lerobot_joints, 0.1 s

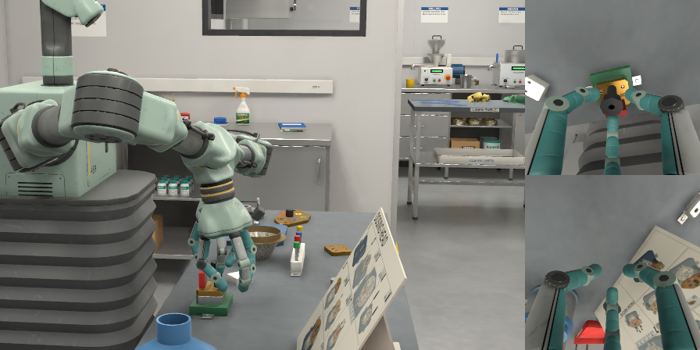R joints 116 53 -126 130 -123 79 -125, 426 -260 150, 21 -2 -98, 98 -1 21, 35, tips 0 -26 147, 22 13 147, -22 13 146. L joints 73 14 -81 121 123 -128 -103, 352 2 101, 0 0 -100, 29 -96 0, 41, tips 0 28 146, 24 -14 146, -25 -15 146. Torso joints 415. Base. Camera 598 -1618 600, -9 98 -19, 100 9 0
{"right_j1.pos": 116.2, "right_j2.pos": 52.5, "right_j3.pos": -125.8, "right_j4.pos": 130.5, "right_j5.pos": -122.9, "right_j6.pos": 79.4, "right_j7.pos": -124.7, "right_grip.pos": 25, "right_thumb_x.pos": 0.0, "right_thumb_y.pos": -25.6, "right_thumb_z.pos": 146.6, "right_index_x.pos": 22.0, "right_index_y.pos": 12.8, "right_index_z.pos": 146.6, "right_middle_x.pos": -22.3, "right_middle_y.pos": 12.7, "right_middle_z.pos": 146.4, "left_j1.pos": 72.7, "left_j2.pos": 13.8, "left_j3.pos": -81.2, "left_j4.pos": 120.6, "left_j5.pos": 123.3, "left_j6.pos": -128.0, "left_j7.pos": -103.3, "left_grip.pos": 29, "left_thumb_x.pos": 0.0, "left_thumb_y.pos": 28.5, "left_thumb_z.pos": 146.3, "left_index_x.pos": 24.4, "left_index_y.pos": -14.4, "left_index_z.pos": 146.4, "left_middle_x.pos": -25.4, "left_middle_y.pos": -14.6, "left_middle_z.pos": 146.1, "t1.pos": 415.5, "forward.pos": 0.0, "left.pos": 0.0, "turn_left.pos": 0.0}

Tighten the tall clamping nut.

{"right_j1.pos": 116.1, "right_j2.pos": 52.5, "right_j3.pos": -125.9, "right_j4.pos": 130.5, "right_j5.pos": -122.9, "right_j6.pos": 79.4, "right_j7.pos": -124.6, "right_grip.pos": 25, "right_thumb_x.pos": 0.0, "right_thumb_y.pos": -25.0, "right_thumb_z.pos": 146.5, "right_index_x.pos": 21.7, "right_index_y.pos": 12.5, "right_index_z.pos": 146.3, "right_middle_x.pos": -21.9, "right_middle_y.pos": 12.8, "right_middle_z.pos": 146.5, "left_j1.pos": 77.0, "left_j2.pos": 14.5, "left_j3.pos": -86.0, "left_j4.pos": 120.7, "left_j5.pos": 120.1, "left_j6.pos": -119.5, "left_j7.pos": -74.9, "left_grip.pos": 29, "left_thumb_x.pos": 0.0, "left_thumb_y.pos": 28.3, "left_thumb_z.pos": 145.8, "left_index_x.pos": 25.0, "left_index_y.pos": -14.2, "left_index_z.pos": 145.8, "left_middle_x.pos": -25.4, "left_middle_y.pos": -14.9, "left_middle_z.pos": 146.6, "t1.pos": 415.7, "forward.pos": 0.0, "left.pos": 0.0, "turn_left.pos": 0.0}
